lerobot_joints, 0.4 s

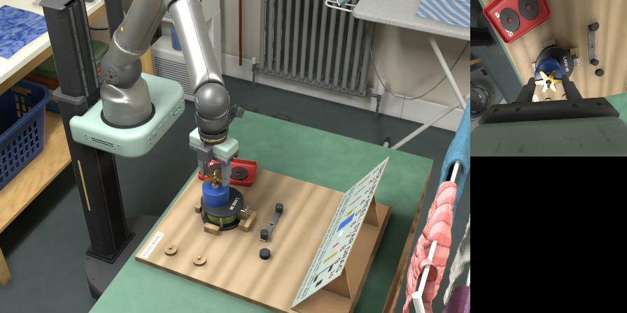R joints 0 26 -40 102 19 59 53, 463 -258 151, 0 0 -100, 98 -18 0, 54. Torso joints 528. Camera 992 -1269 1190, -32 69 -65, 91 42 -1
{"j1.pos": 0.3, "j2.pos": 25.9, "j3.pos": -40.0, "j4.pos": 101.8, "j5.pos": 19.1, "j6.pos": 59.2, "j7.pos": 53.1, "grip.pos": 49, "t1.pos": 527.9}

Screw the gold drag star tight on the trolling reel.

{"j1.pos": -7.3, "j2.pos": 29.5, "j3.pos": -51.0, "j4.pos": 101.8, "j5.pos": 25.9, "j6.pos": 61.2, "j7.pos": 98.4, "grip.pos": 41, "t1.pos": 528.0}
